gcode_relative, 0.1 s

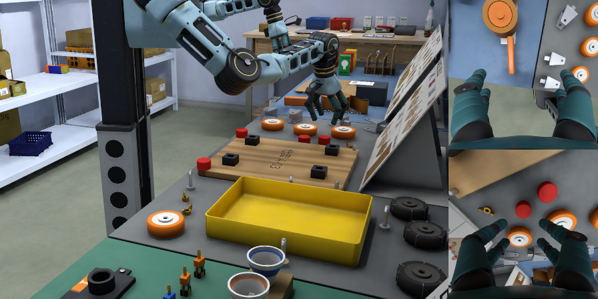R 513 14 925, 14 20 -97, -82 57 0, 48, tips 19 -32 131, 19 32 131, -19 32 131, -19 -32 131. L 382 380 1036, 30 -8 -95, -11 -99 5, 112, tips 19 66 131, 19 -66 131, -19 -66 131, -19 66 131. Base. Camera 389 -1394 1316, -12 93 -34, 99 13 -1

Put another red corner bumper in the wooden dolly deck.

T1 G91 G1 X1.7 Y3.3 Z-16.3 A0.1 B-0.4 C0.0 S47.9
